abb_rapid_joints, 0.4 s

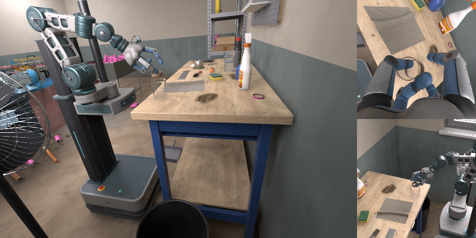R joints 88 -85 -28 140 -24 25 78, 416 -60 1047, 64 33 -70, 46 -89 0, 34, tips 0 -23 156, 48 0 158, 0 29 161, 23 0 105. Torso joints 541. Camera 747 -875 1195, -24 86 -44, 97 23 -8
MoveAbsJ [87.9,-84.6,-27.7,139.7,-23.8,24.6,78.1], vmax, fine, tool0;
g_MoveTo 33.6;
Set_thumb [0.0,-23.2,156.1];
Set_index [47.7,0.0,157.6];
Set_middle [0.0,29.4,160.5];
Set_ring [23.3,0.0,105.5];
Set_torso [540.8];

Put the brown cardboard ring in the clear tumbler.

MoveAbsJ [89.1,-86.8,-26.3,139.7,-22.8,23.2,77.8], vmax, fine, tool0;
g_MoveTo 19.1;
Set_thumb [0.0,-15.1,152.5];
Set_index [48.2,0.0,157.7];
Set_middle [0.0,16.2,155.7];
Set_ring [23.4,0.0,105.2];
